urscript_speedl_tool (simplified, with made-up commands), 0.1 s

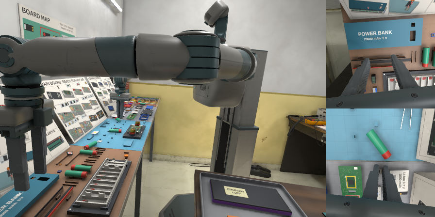R -270 339 1184, 0 100 0, -99 0 17, 10. L -277 255 361, 0 100 0, -4 0 100, 50. Base. Camera 352, 2 21 98, 100 -7 0

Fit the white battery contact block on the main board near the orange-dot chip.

right: speedl(in_tool([0.000, 0.000, 0.000, 0.00, 0.00, 0.00]), a=5)
right: rq_move(255)
left: speedl(in_tool([0.000, 0.000, 0.000, 0.00, 0.00, 0.00]), a=5)
left: rq_move(154)
set_base([0.000, 0.000, 0.00])
